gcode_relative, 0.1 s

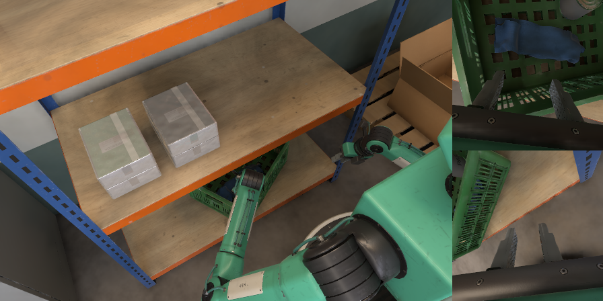R 435 -172 351, 40 23 -89, -34 -86 -38, 31. L 556 183 286, 41 -8 -91, 17 -97 17, 64. Camera 5 480 1412, 54 -23 -81, -49 -87 -7

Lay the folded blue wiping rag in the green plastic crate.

T1 G91 G1 X0.0 Y0.1 Z0.0
T2 G91 G1 X-11.9 Y-1.2 Z13.9 A0.0 B-2.9 C0.3 S64.2
